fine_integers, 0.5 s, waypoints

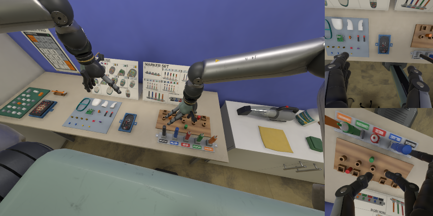R 468 -44 166, -1 -1 -100, -44 90 -1, 28, tips 0 -23 145, 23 102 129, 0 22 146, -23 103 129. L 447 378 329, 0 0 -100, 0 -100 0, 126, tips 0 76 145, 23 -74 147, 0 -74 147, -23 -74 147. Base. Camera 127 17 707, 57 12 -81, 21 -98 0
46843,-4359,16634,7006,-30526,159,2764,0,-2336,14480,2303,10241,12927,0,2197,14635,-2303,10292,12893,44737,37757,32927,-31372,4,-35,12610,0,7573,14486,2303,-7404,14655,0,-7404,14656,-2303,-7404,14655,0,0,0

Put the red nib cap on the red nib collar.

55725,-12278,11339,16113,-26955,64,2880,0,-2447,14463,2303,10294,12933,0,2227,14631,-2303,10307,12953,44697,37831,32890,-31384,3,-28,12610,0,7573,14486,2303,-7404,14656,0,-7404,14655,-2303,-7404,14655,12,16,3
